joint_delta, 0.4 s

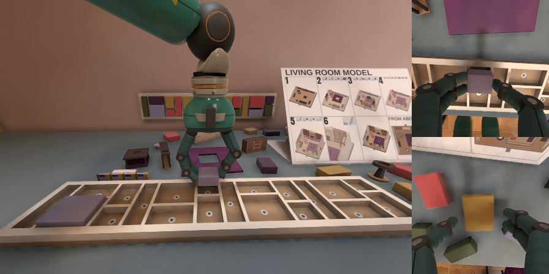R joints 51 95 -56 63 106 -72 69, 403 -673 47, -1 -1 -100, 4 -100 1, 74, tips 0 -46 146, 12 45 147, -12 45 147. L joints 115 26 -97 87 -79 68 -15, 449 -57 66, 0 0 -100, -11 -99 0, 36, tips 0 26 146, 12 -27 146, -12 -27 146. Torso joints 447. Base. Camera 197 -14 230, 93 -14 -33, -15 -99 0

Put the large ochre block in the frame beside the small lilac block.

R491479497491492517503488t500506500i500492500m500493500 L481489487493482484504485t500484495i500511497m500511497 B500500500
